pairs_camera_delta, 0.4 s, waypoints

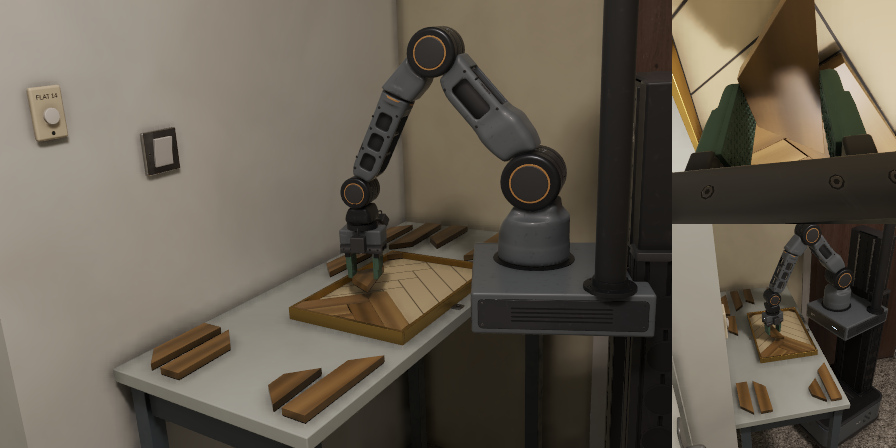R 66 107 1572, 7 96 26, 94 2 -33, 48. Base. Camera 602, -7 -96 -27

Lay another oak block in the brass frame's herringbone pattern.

position x=+39 y=-29 z=+90 rotation rx=+2.4 ry=+25.7 rz=+6.9 grip=-11 | base forward=+0 left=+0 turn_left=+0.0
